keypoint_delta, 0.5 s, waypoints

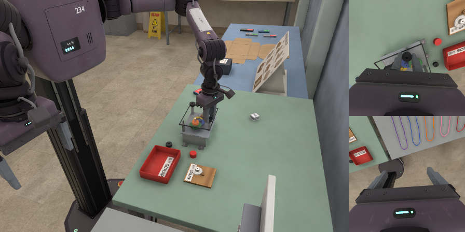R -281 351 358, 0 100 0, -53 0 -85, 110. L 113 599 826, 0 100 0, -75 0 -66, 25. Base. Camera 711, -3 58 82, 100 5 0

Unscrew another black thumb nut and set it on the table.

R500500500500500500500500500 L499501501541499510460500488 B500500500
